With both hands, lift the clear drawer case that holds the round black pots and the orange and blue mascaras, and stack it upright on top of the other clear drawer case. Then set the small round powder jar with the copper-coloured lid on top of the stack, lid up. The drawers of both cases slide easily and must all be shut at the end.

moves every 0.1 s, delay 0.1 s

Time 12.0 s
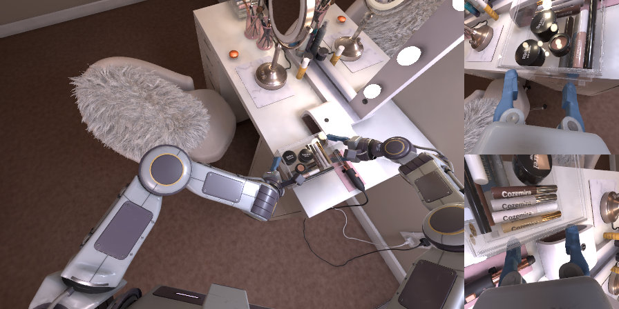C569 R582648313445576535468442575072e591577245 L539648293547559566532558425072e468582273

R480484496500501501500 L490484505501504499500
R480485495500502501500e488475502 L489485505501504499500
R479486495500502501500 L488486505501504499500
R479487495500502501500 L488486505501505499500
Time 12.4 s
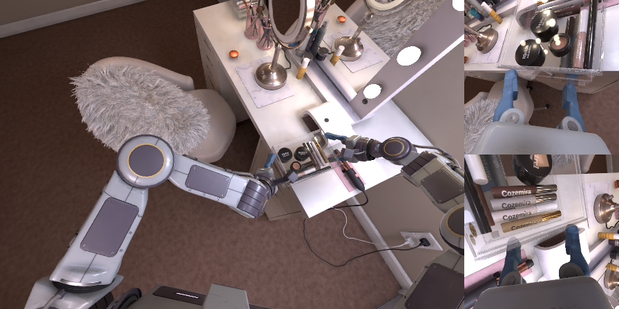C569 R577643312447575538471441576072e588568245 L533643294549559564529559424072e461576276

R478487495499502501500 L488486505500505499500
R478488495499502501500 L488487505500505499500
R477488495500502501500 L487488505500505499500
R477488495500502501500 L486488505501505499500
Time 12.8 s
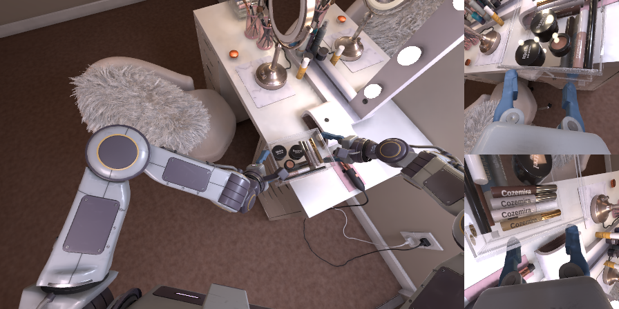C569 R572639310449575541476441577072e584560244 L527639295553559561524558423072e453571277

R476488495500502501500 L486488504501505499500
R476489495500502501500 L486489504501505499500
R476490495500502501500 L486489504500505499500
R476490495500503501500 L486490505500505499500
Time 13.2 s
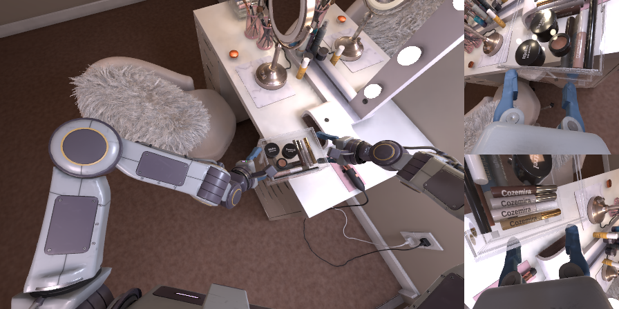C569 R566636308451575544480441578072e580553243 L520635296556559558520559422072e443567278

R475490495500503501500 L486489505500505499500
R475490495500503501500 L486490505500505499500
R474490495500502501500 L486489504501505498500
R474490495500502501500 L485490504501505498500
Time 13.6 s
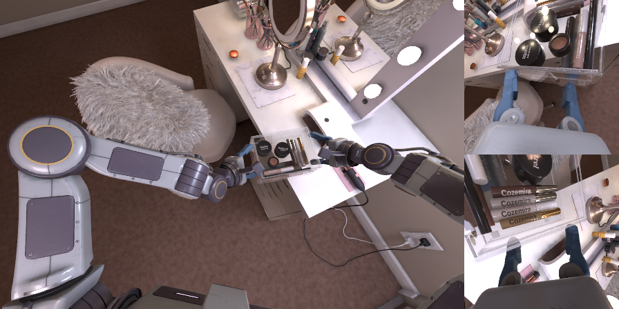C569 R559633306454575547485441579072e576547242 L513632297559559555515559420072e432565277

R474490495500503501500 L485490504501506499500
R474491495500503501500 L485490504500506499500
R474491495500503501500 L486491504500506499500
R474491495500503501500 L486491504500505499500
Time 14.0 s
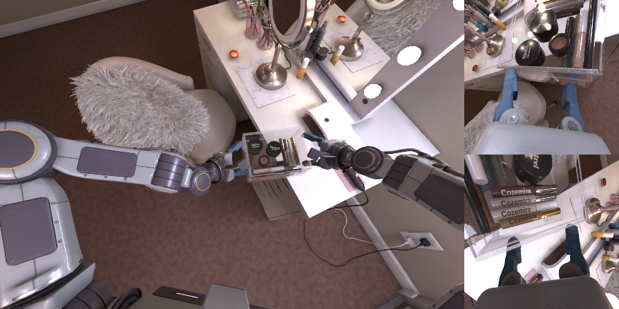C569 R552630305457575550490441580072e571542240 L505629297563559551510559420072e421564274

R473491495500503501500 L485491504500505499500
R473491495500503501500 L485491503500506498500
R473490495500502502500 L485491504500506498500
R473491495500503502500 L485491504500506499500
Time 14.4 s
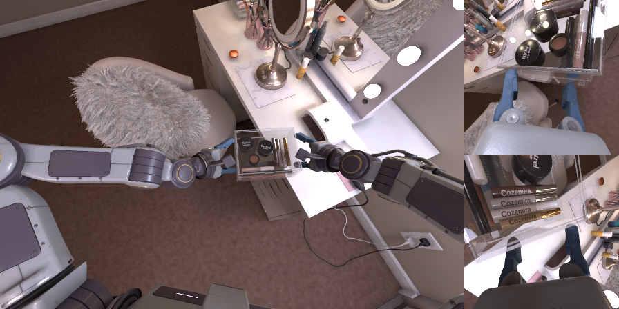C569 R546627303461576552495441581072e566538238 L498627298566559547505558419072e410564270

R473491495500503501500 L486491503501505499500
R473491495500503501500 L486491503501505499500
R473491495500503501500 L486492503501506498500
R473491495500503501500 L486491503500506498500
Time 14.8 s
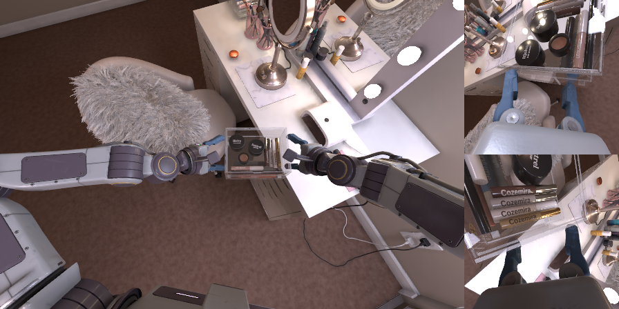C569 R538624300464575555500441581072e559534235 L490624300569559542500559419072e399565263

R473492495500503501500 L486492503500506499500
R473492496500503501500 L486491503500506499500
R474492496500503501500 L487492503500505499500
R475492497501502501500 L488493503501505499500
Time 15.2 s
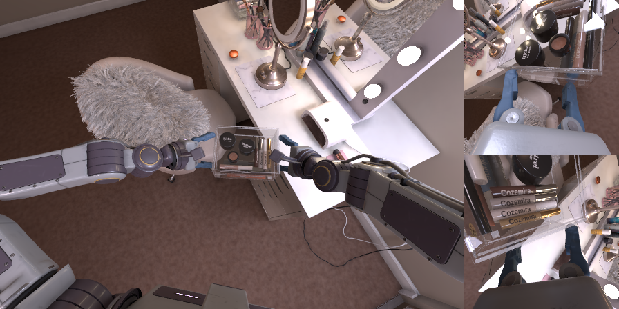C569 R531623299467576557505441581072e554532233 L484622300571559538495558419072e393567259

R478493497501501502500 L491494502501504499500
R482495498500501501500 L495495501500504499500
R487496499500500501500 L500496501
R490497500
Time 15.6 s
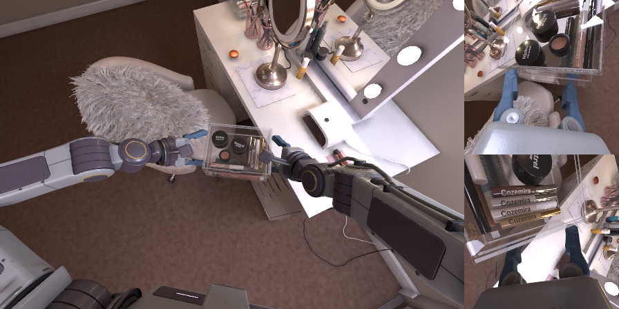C569 R526621297470576558508441581072e548530231 L479620301573559535492558419072e389568254

L505498500
hold
hold
hold
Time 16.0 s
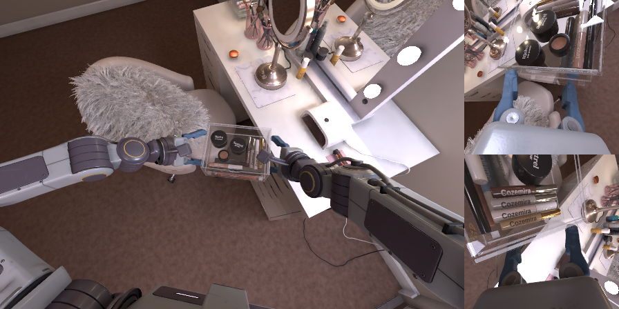C569 R526621297470576558508441581072e547530231 L479620301573559535491558419072e389568254

hold
hold
B501501499
B502502499
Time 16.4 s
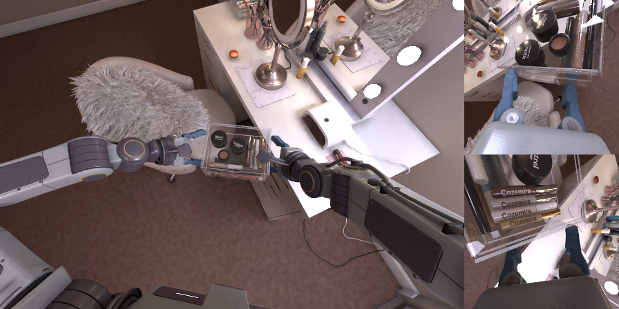C569 R526621297470576558508441581072e547530231 L479620301573559535491558419072e389568254

B503503498
B503503497
B504504497
B505505496
